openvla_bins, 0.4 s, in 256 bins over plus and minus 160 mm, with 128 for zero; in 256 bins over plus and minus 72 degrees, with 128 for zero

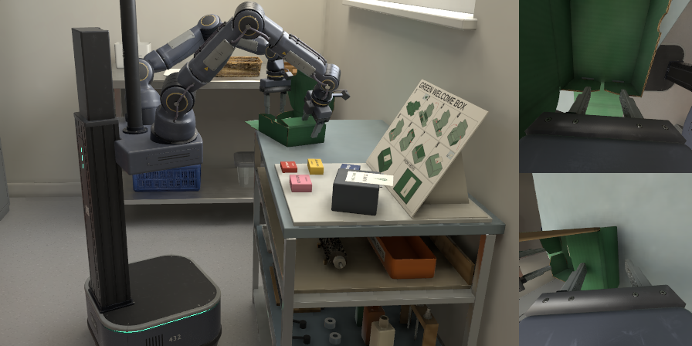R 176 -164 1901, -21 62 76, 34 77 -53, 72. L 59 -242 2099, -1 94 33, -90 14 -42, 54. Base. Camera 554, 2 -94 -34

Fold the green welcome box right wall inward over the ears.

122 129 147 121 144 110 129 128 125 127 129 128 128 138 128 128 128
